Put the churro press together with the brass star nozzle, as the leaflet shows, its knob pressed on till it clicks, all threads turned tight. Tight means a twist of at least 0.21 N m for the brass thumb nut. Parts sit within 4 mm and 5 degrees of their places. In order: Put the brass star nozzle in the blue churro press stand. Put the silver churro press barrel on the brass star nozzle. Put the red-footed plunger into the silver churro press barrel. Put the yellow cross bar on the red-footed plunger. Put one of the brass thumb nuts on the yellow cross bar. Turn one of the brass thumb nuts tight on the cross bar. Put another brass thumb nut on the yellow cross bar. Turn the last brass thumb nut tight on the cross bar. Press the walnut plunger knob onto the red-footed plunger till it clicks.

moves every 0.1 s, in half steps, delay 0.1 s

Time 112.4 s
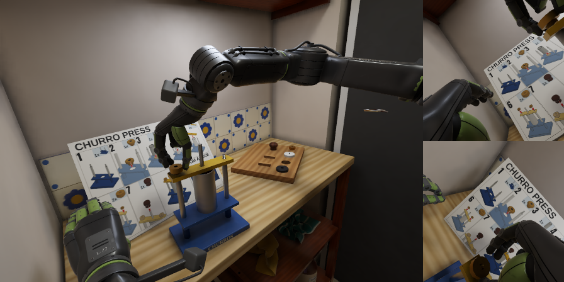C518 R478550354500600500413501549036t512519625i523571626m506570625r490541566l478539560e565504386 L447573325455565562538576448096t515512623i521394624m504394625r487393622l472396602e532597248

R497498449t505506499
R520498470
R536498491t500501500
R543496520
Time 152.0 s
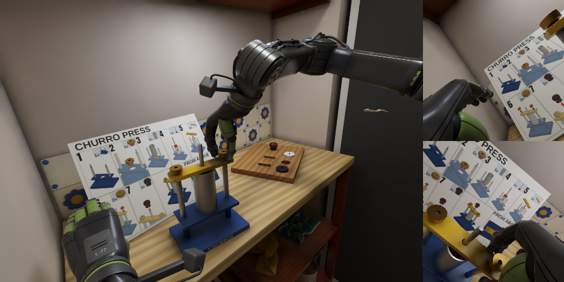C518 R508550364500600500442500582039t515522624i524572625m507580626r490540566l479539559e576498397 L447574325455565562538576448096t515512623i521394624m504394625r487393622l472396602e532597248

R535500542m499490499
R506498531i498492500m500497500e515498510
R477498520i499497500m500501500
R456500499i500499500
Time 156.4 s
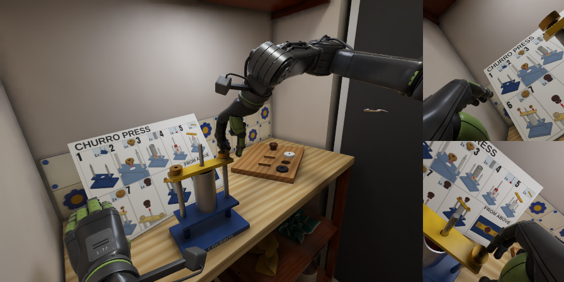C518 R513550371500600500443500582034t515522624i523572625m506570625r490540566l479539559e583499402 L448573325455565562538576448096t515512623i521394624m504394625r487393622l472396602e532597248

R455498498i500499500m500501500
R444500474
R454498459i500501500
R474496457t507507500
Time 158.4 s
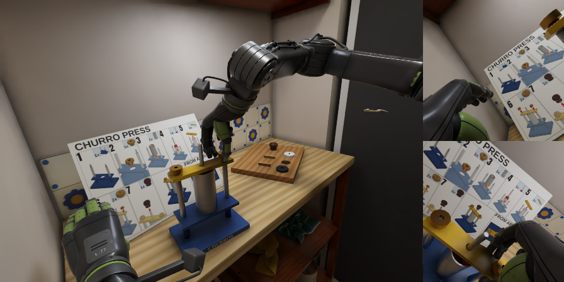C518 R505550362500600500443499582035t515523624i524572625m507573626r490540566l479539559e574499395 L447573325455565562538576448096t515512623i521394624m504394625r487393622l472396602e532597248

R556500542m498494499
R535500542i499496500m498491498
R515500531i499493499m499497499
Rm501500500
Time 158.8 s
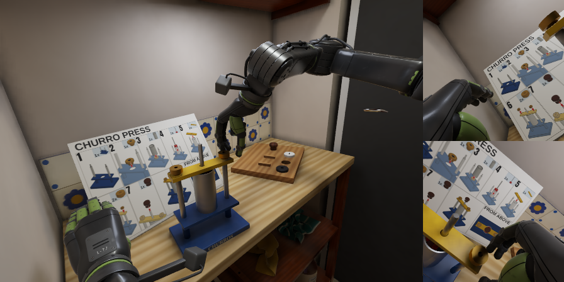C518 R513550371499600500443500582034t515522624i524572626m506570625r490540566l479539559e583499402 L448573325455565562538576448096t515512623i521394624m504394625r487393622l472396602e532597248

Ri500499500m500501501
R500498500i500501500
hold
R493496504
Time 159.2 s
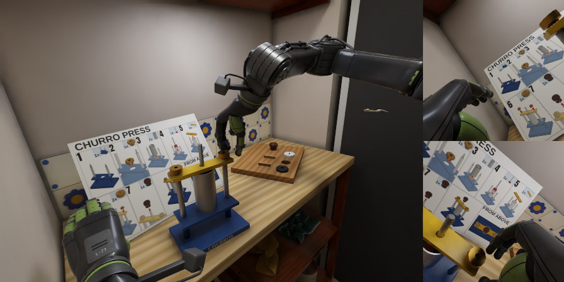C518 R513550371500600500443500582034t515522624i524571625m506571626r490540566l479539559e584499403 L447574325455565562538576448096t515512623i521394624m504394625r487393622l472396602e532597248

R477496508500498500500
R459498496
R446500473e454498464
R453498457
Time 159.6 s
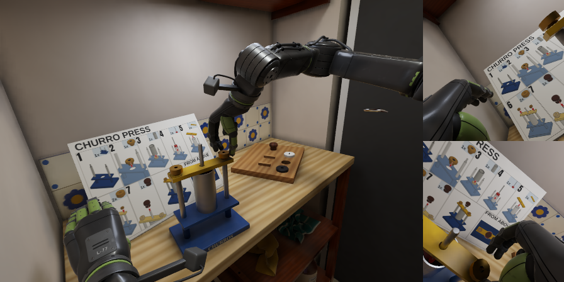C518 R507550371501600500442501582038t510518625i524571625m506571626r490540566l479539559e581500401 L448573325455565562538576448096t515512623i521394624m504394625r487393622l472396602e532597248

R473496456t507508499
R504496466
R531498478t500501500
R551498501
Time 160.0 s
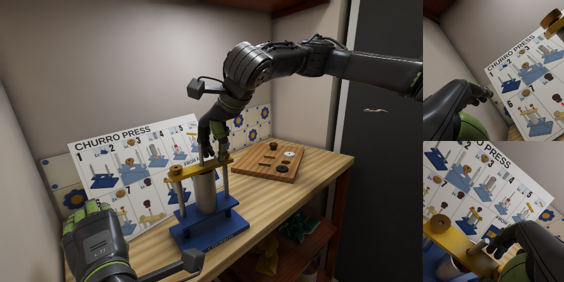C518 R502550363501600500442500582033t516523624i524571625m506571626r490540566l479539559e573499395 L447574325455565562538576448096t515512623i521394624m504394625r487393622l472396602e532597248

R561498528
R556500542m499494498
R535500542m499490497e539498529
R505498534i498493500m500497499
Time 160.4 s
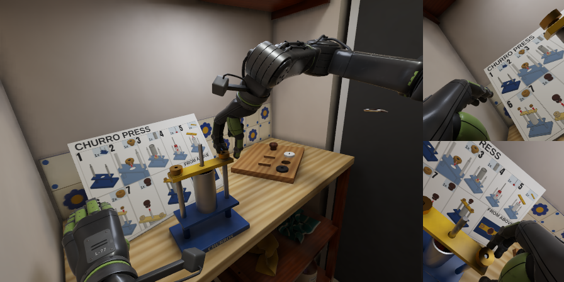C518 R512550368500600500442500581036t515523624i525575626m506572625r490540566l479539559e581499401 L447573325455565562538576448096t515512623i521394624m504394625r487393622l472396602e532598248

R475496521i499497500m501500500
R455498498i500499500m500501501
R444500474
R454498459i500501500
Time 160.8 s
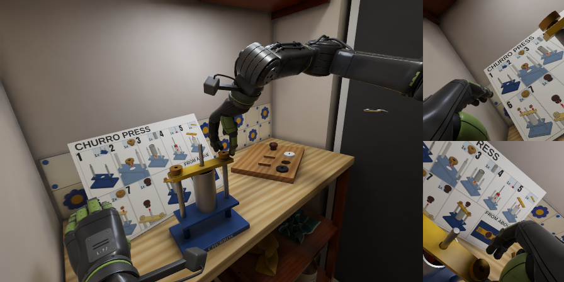C518 R507550371501600500442500582037t508519624i524571625m506571625r490540566l479539559e581499401 L448573325455565562538576448096t515512623i521394624m504394625r487393622l472396602e532598248

R473496456t509507500
R504498466t505505500
R531498478t501501500
R549496502e525490520
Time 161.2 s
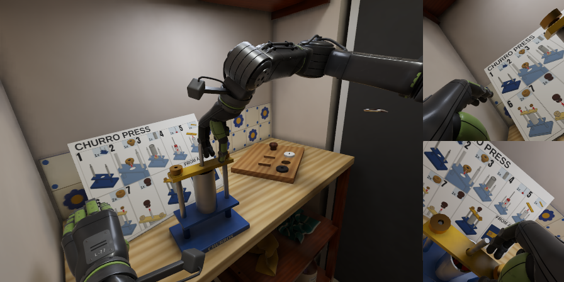C518 R502550363501600500442500582033t516523624i523571625m506571626r490540566l479539559e573500395 L447574325455565562538576448096t515512623i521394624m504394625r487393622l472396602e532598248

R561496528e546492536
R557500544e549498539
R535500542m499491498
R504498532i499493499m500497499
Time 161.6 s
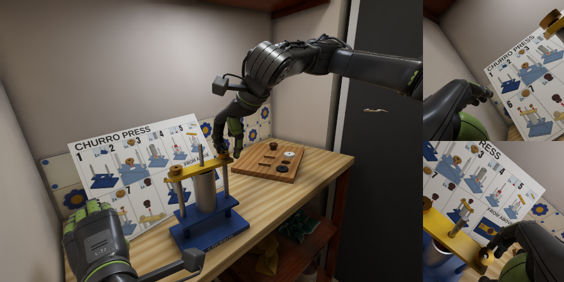C518 R512550369500600500442500581036t516523624i524575626m506572626r490540566l479539559e581499401 L447573325455565562538576448096t515512623i521394624m504394625r487393622l472396602e532597248

R477500520m500500499
R455500498i500499500m500501500
R442498475
R454496459t502501500i500501500
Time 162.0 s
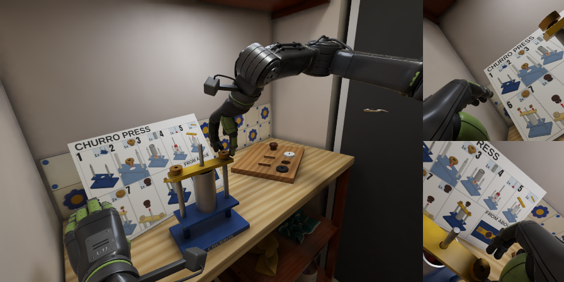C518 R507550371501600500442500582037t509519624i524571625m506571625r490540566l479539559e581500401 L448573325455565562538576448096t515512623i521394624m504394625r487393622l472396602e532597248

R475496455t508507500
R508500477
R538500511e525494520
R541498525
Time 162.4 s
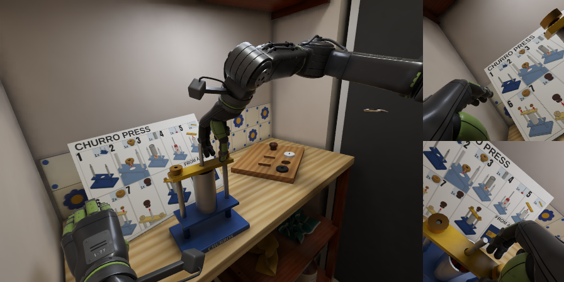C518 R503550364501600500442500582034t515522624i524572625m506571625r490540566l479539559e574500395 L447574324455565562538576448096t515512623i521394624m504394625r487393622l472396602e532597248

R525498516
Rt499500500
hold
hold
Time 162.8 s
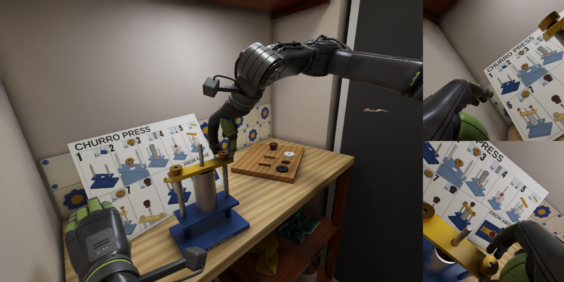C518 R507550367500600500442500582034t515523624i524572625m506571625r490540566l479539559e578499399 L448573325455565562538576448096t515512623i521394624m504394625r487393622l472396602e532597248

hold
Rt500505500i500496500m500495500
R504498500498500501500
Rt500505500i500496500m500495500
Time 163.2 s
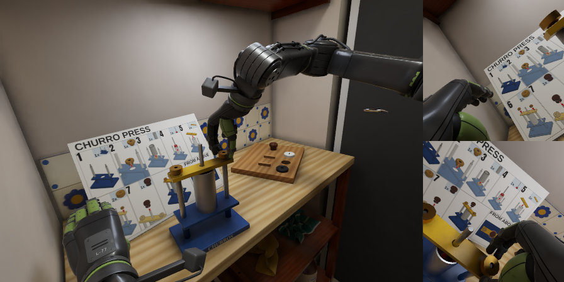C518 R507550367500600500442500582029t515525625i524569625m506569625r490540566l479539559e578499399 L448573325455565562538576448096t515512623i521394624m504394625r487393622l472396602e532597248

Rt500505500i500496500m500499500
Rt500500499i500496500
Rt500501499i499500500m500498499
Rt501514496i499494498m500492497r500500499l500500499
Rt503528491i498488496m499486494r500500497l500500497
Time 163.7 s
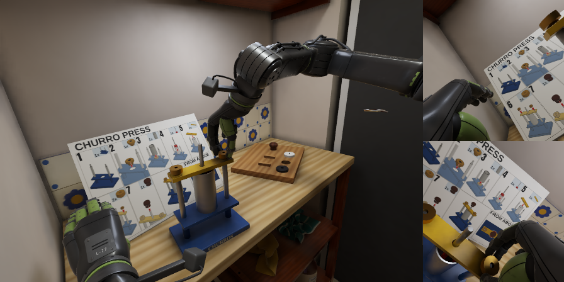C518 R507550367500600500442500582025t515527624i523567625m506568626r490540566l479539559e578499399 L447573325455565562538576448096t515512623i521394624m504394625r487393622l472396602e532597248

Rt504536485i498483494m499481492l501500497
Rt504534485r500500497
Rr500500497l501501498
Rl500500498
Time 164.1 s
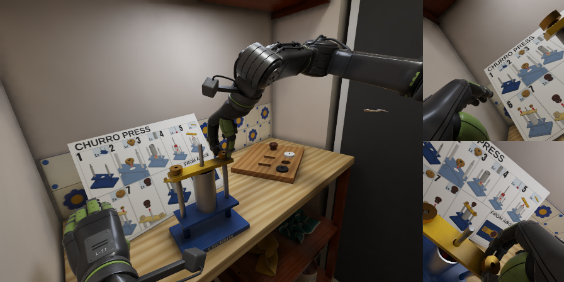C518 R507550367500600500442500581021t515531624i524565625m505567625r490540563l479539556e578499399 L447573325455565562538576448096t515512623i521394624m504394625r487393622l472396602e532597248

Rr500500497l500500498
Rl500500498
Rr500501497l500501498
R504498503500504500500
R504498503500516500500
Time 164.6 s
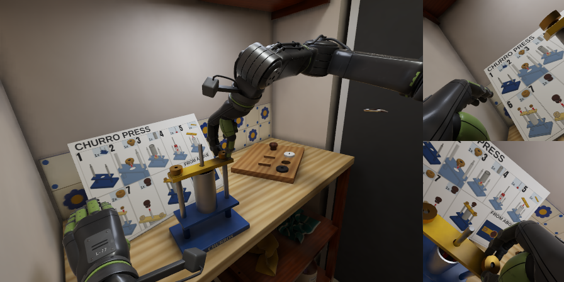C518 R507550367500600499442500582020t515531624i524565625m505567625r490541559l479540553e578499399 L447573325455565562538576448096t515512623i521394624m504394625r487393622l472396602e532597248

R504498503500528500500r500501498l500501499
R504498503500536500500
R505498502500538500500e477482471
R505498502500536500500r499501499l500501499e482466469
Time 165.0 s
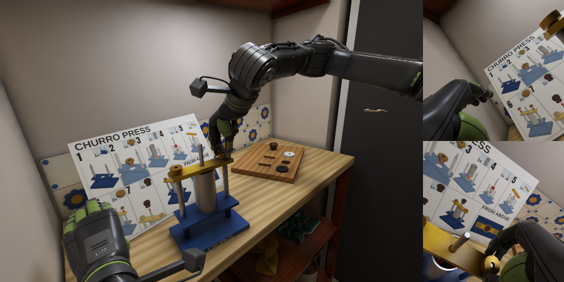C518 R507550367500600499460501592020t513531624i524564625m506567625r490542557l478541552e575499396 L447573325455565562538576448096t515512623i521394624m504394625r487393622l472396602e532597248

R504498503500532500500e485466469
R504498503500528500500e486472471
R506498503500526500500
R506498503500526500500t511533486m500480492r500501500
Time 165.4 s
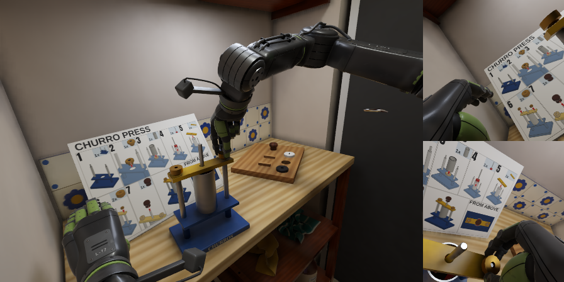C518 R507550367500600499480500598020t510531623i524564625m506567625r490542556l478542551e572493390 L447573325455565562538576448096t515512623i521394624m504394625r487393622l472396602e532597248

R506498503500524500500e487490480
R505498502500518500500
R505498502500512500500
R505498502500508500500t513533485
